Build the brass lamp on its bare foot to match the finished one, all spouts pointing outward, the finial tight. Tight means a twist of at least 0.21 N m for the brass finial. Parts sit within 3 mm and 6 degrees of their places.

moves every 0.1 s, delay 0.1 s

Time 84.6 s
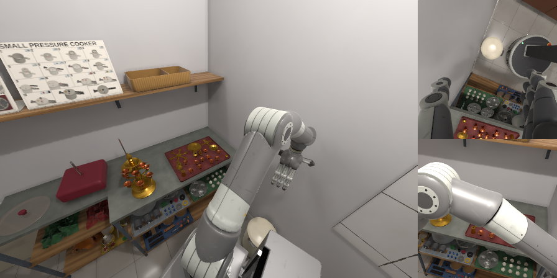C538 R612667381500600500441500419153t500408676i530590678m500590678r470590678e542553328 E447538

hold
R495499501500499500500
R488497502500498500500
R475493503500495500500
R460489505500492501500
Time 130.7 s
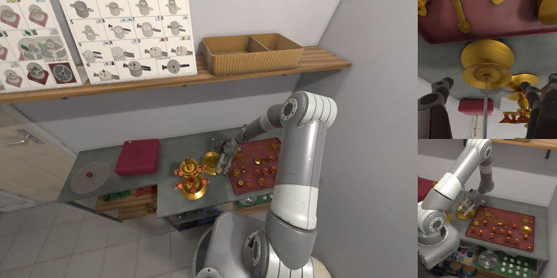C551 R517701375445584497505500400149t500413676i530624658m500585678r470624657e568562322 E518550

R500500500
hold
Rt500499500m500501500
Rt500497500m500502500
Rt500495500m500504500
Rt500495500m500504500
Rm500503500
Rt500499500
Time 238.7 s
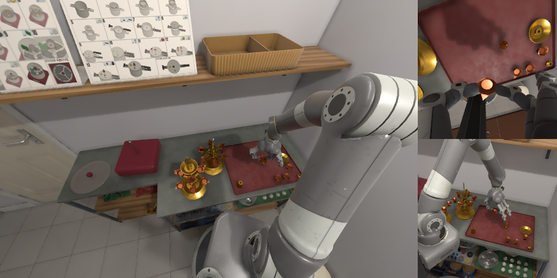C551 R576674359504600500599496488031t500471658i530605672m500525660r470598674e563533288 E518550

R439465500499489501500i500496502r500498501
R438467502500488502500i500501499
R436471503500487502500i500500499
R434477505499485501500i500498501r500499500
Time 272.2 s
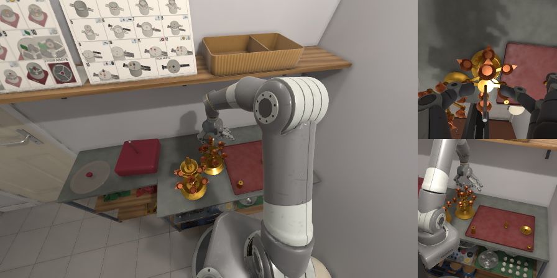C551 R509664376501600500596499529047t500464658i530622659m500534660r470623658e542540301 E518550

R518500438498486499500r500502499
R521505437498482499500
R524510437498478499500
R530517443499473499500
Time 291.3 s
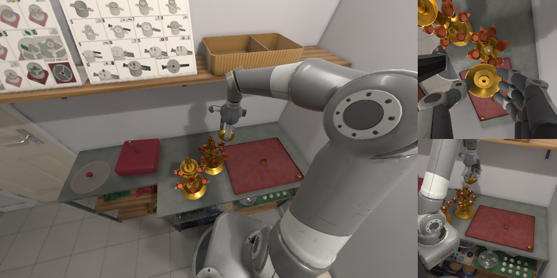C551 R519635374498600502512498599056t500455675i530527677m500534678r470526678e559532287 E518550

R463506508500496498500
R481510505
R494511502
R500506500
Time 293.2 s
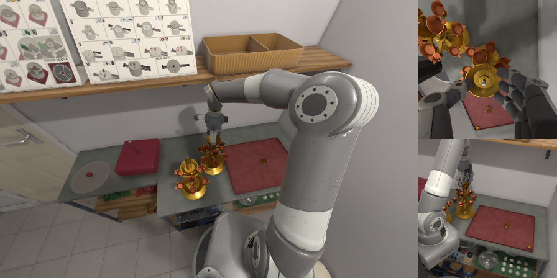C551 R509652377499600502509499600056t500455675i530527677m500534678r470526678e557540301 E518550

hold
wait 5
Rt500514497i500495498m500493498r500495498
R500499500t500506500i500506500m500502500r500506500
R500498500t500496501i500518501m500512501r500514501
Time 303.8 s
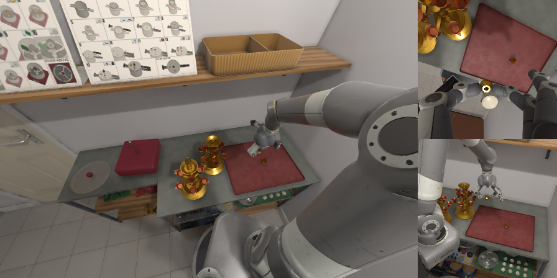C551 R562648355502600506582495557020t500476658i530594676m500518661r470595676e559526268 E518550

R440474521498477501500e500503511
R439478523498476501500
R440482524498476501500
R439487525498476501500
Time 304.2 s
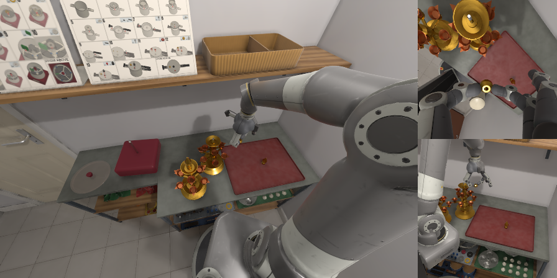C551 R535638364501600503556497583020t500476658i530594676m500518661r470595676e559528276 E518550

R439494526499476500500
R446504524499478500500
R458516519500482500500
R473521513500488501500
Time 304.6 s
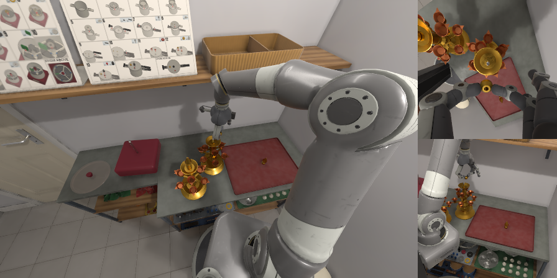C551 R512640374501600501526499597020t500476658i530594676m500518661r470595676e558535293 E518550

R488519505
R498513501501499501500
hold
hold
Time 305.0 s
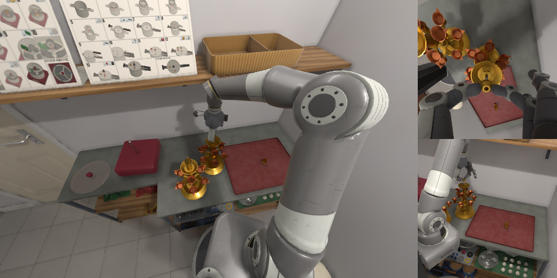C551 R509646376500600501521499598020t500476658i530594676m500518661r470595676e557538298 E518550

hold
hold
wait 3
R500504500
R500508500
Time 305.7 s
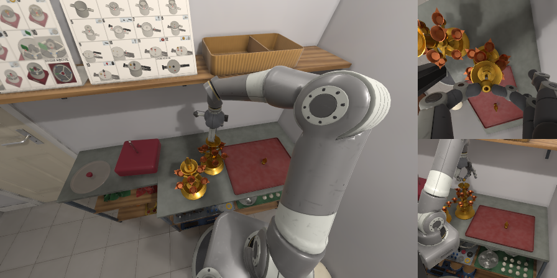C551 R509646376500600502521498598020t500476658i530594676m500518661r470595676e557538298 E518550

R500510500500500499500
R500511500
R500513500
R501515500e504506507
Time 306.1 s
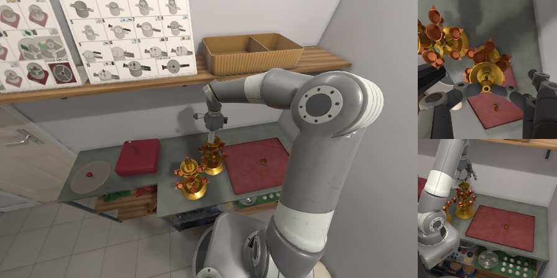C551 R509651376501600502521498598020t500476658i530594676m500518661r470595676e557539300 E518550

R501514500
R501512500
hold
R501502500
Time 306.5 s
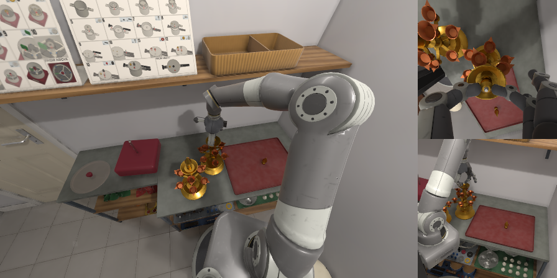C551 R509656376501600502521498598020t500476658i530594676m500518661r470595676e558541302 E518550

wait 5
Rt500504498m500494497
R501499500t500501500m500499500
R501498500t500498500m500502500
Rt500497500m500503500
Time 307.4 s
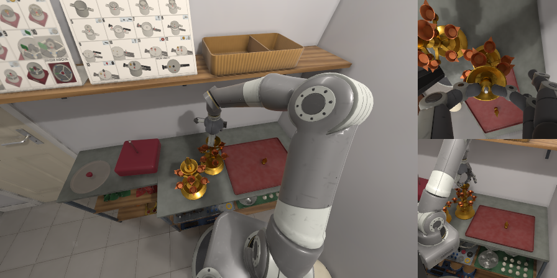C551 R509656376501600502521498598020t500475658i530594676m500518661r470595676e558541302 E518550

R500498500t500495500m500505500
R499497499t500490500i500513494m500511500r500512494
R499491499t500492500i500520489m500511499r500517491
R500486500t500495500r500520487
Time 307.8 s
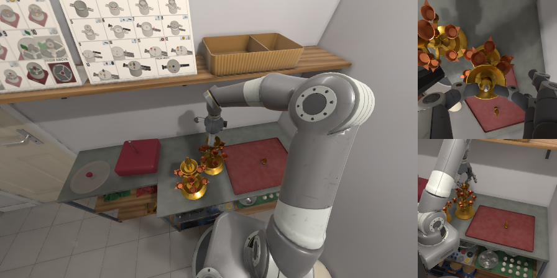C551 R509655376501600502521498598034t500469658i530601673m500526661r470601674e558540301 E518550

R502485500i500516489r500516489
R505489499500498501500i500512491m500501500r500513490
R516499497501495503500i500509493r500509493
R530510494501493504500i500505496
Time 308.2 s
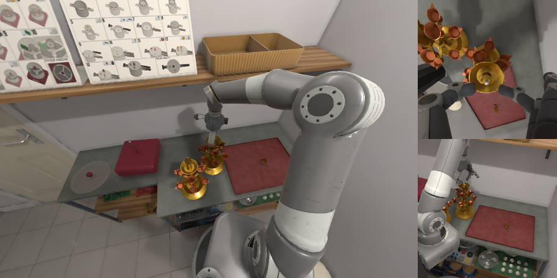C551 R511649376499600502519498598043t500466658i530621660m500532660r470621660e560538297 E518550

R545518491500491505500
R555523490500490505500i500501499r500501499
R560525489501493504500r500501499e534501488
R563526488501496503500
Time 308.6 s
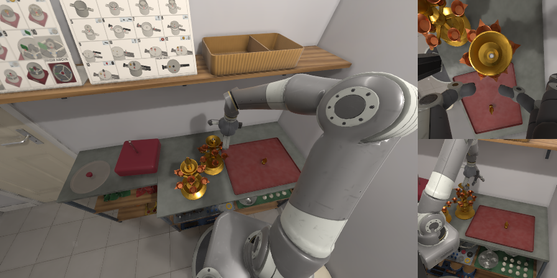C551 R531658372492600503506498600043t500466658i530624658m500532660r470624658e572537292 E518550

R563527489i500502498
R562528491500501500500i500503497
R560530493500503498500
R560531495500505497500
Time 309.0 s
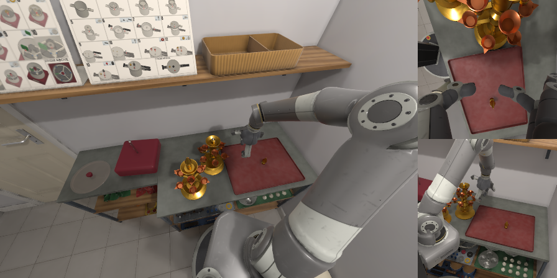C551 R559670368490599504505497600043t500466658i530622659m500532660r470625657e584540290 E518550

R559534500499507496500
R556537505499507495500e522521516
R552541511500506495500
R548543516500504495500
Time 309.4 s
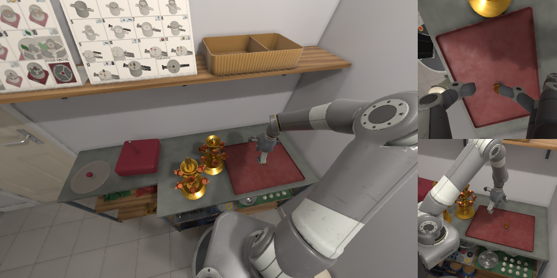C551 R584686369496600503514498599043t500466658i530622659m500532660r470625657e595550297 E518550

R540541520
R531538521501499497500
R520530517501498498500
R510522511501497498500
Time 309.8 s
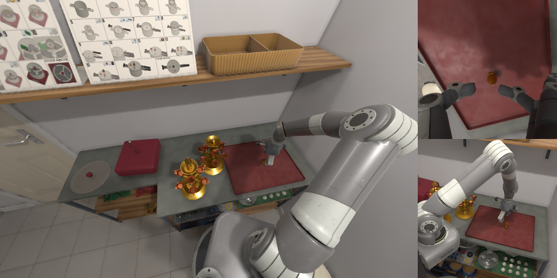C551 R601704376499600502515498599043t500466658i530622659m500532660r470625657e601565307 E518550

R503517506
R500515502
R499509501501500500500
hold
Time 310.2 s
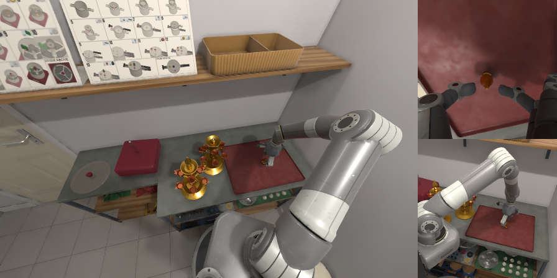C551 R602711379500600503513497599043t500466658i530622659m500532660r470625657e602569310 E518550

hold
hold
hold
hold
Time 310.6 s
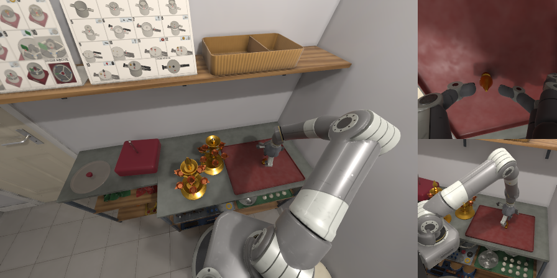C551 R602712379500600503513497599043t500466658i530622659m500532660r470625657e602569310 E518550

hold
R501508500
R501516500
R501520500
R501517501
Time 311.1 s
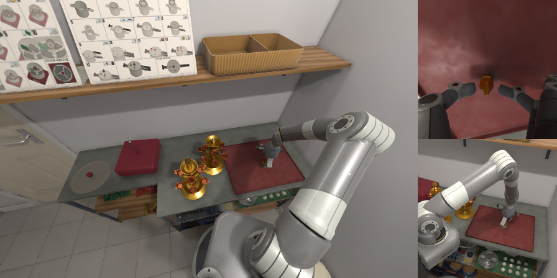C551 R602717379500600503513497599043t500466658i530622659m500532660r470625657e603573313 E518550

R500510500
R500503500
hold
hold
Rt500506499i500503497m500495500
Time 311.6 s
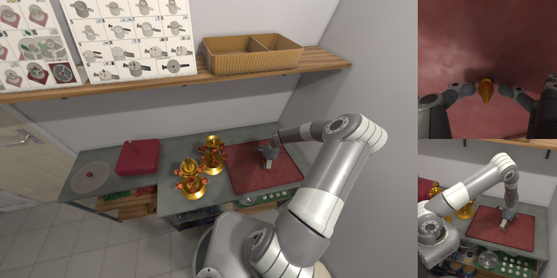C551 R603720379500600503513497599043t500466658i530622659m500532660r470625657e603574314 E518550

hold
Rt500506500m500495500
Rt500504500i500503497m500495500
Rt500498500m500495500
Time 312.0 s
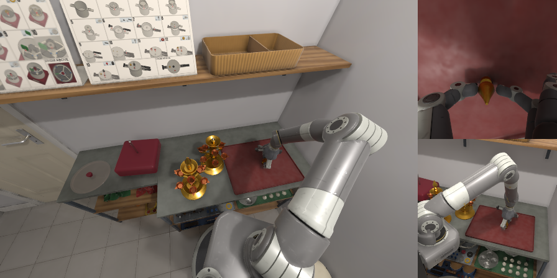C551 R602720379500600503513497599031t500471658i530621660m500526660r470625657e603574314 E518550

Rm500495500
Rt500499500m500500501
Rt500503499i500503498m500497498r500498502
Rt500506498i500499501m500493496r500493506
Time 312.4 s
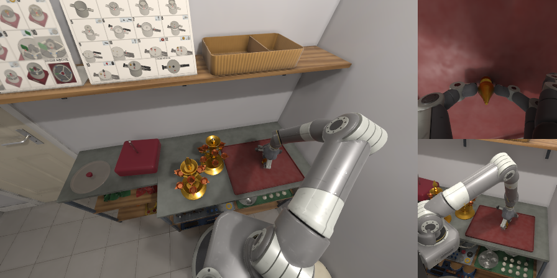C551 R603720379500600503513497599030t500470658i530621660m500523660r470624657e603574314 E518550

Rt500508497i500494505m500489495
R500497500i500492506m500491496r500492506
R500493500t500508497i500491507m500490496r500492506
R500486500i500493505r500492506e501492493
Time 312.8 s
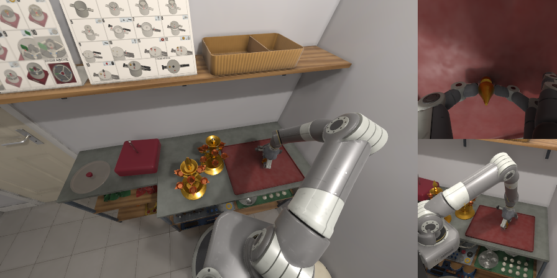C551 R602719379500600503513497599026t500472657i530614666m500521659r470615665e603574313 E518550

R500479499i500492505m500489496r500492505e501487490
R497468496r500492505e497478486
R493458491500498500500i500494504r500492505e492469480
R486449485500495499500i500494504r500492505e488462473
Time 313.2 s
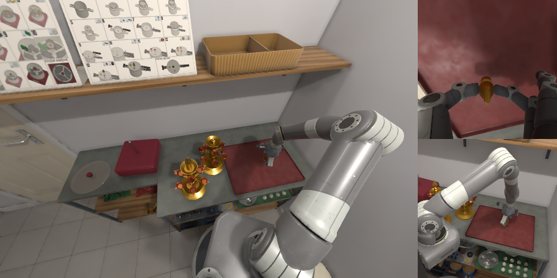C551 R601706377500600504511496599026t500473658i530606671m500521660r470605671e601564307 E518550

R480444480500493499500r500493504
R473443480499492500500i500499501
R468444482499491501500
R464446485499489501500i500503498r500498501
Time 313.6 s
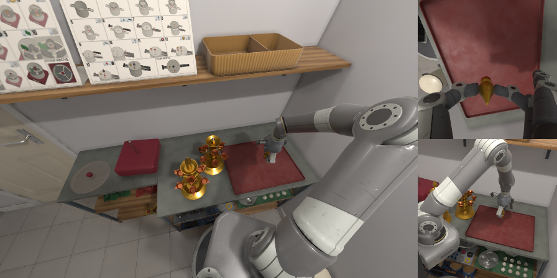C551 R590681369501600505499495600026t500473658i530604673m500521660r470599675e593546292 E518550

R460447487499488501500i500504497
R456450490498489501500
R452453494498489501500
R448457499499489502500
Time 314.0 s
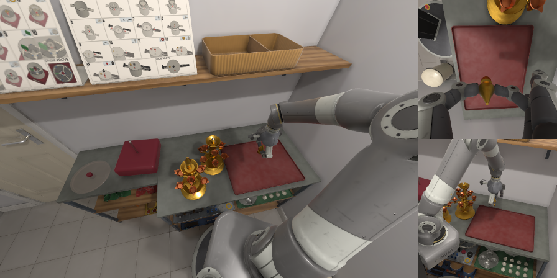C551 R571659364500600504482496598026t500473658i530602674m500521660r470598675e580534280 E518550

R445461502499490502500e480490491
R442466505499492501500e484495499
R440470510499493501500
R438476513499494501500
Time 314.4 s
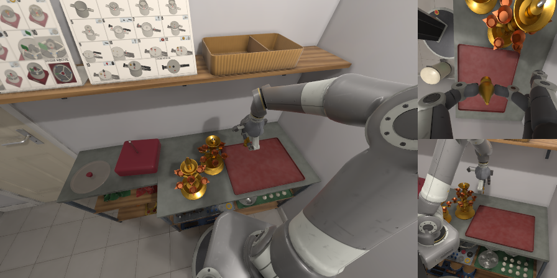C551 R546644366498600504469496595026t500473657i530602674m500521660r470598676e571531278 E518550

R437483515499496501500
R438490516
R441497516500501500500
R451502514501502500500
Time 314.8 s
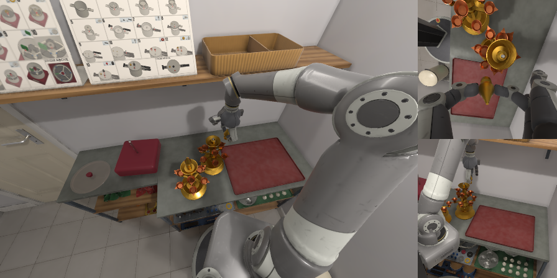C551 R519639372498600502467497594026t500473657i530602674m500521660r470598676e565535290 E518550

R465504511501503500500
R481505507
R493506503
R499506500
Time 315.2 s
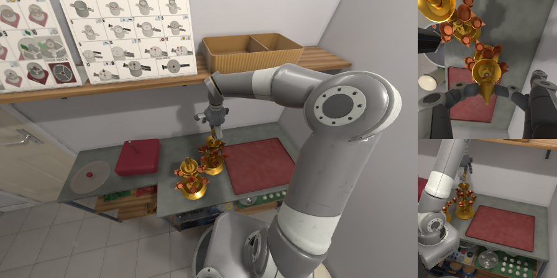C551 R509642376499600503470497595026t500473657i530602674m500521660r470598676e562538297 E518550

hold
hold
R500499500
hold
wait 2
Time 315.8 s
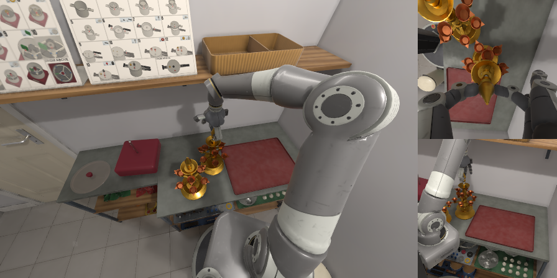C551 R509642376498600503469497595026t500473657i530602674m500521660r470598676e562538297 E518550

hold
R500502500
R499506500e503503504
R499508501
R500508501
R500507500
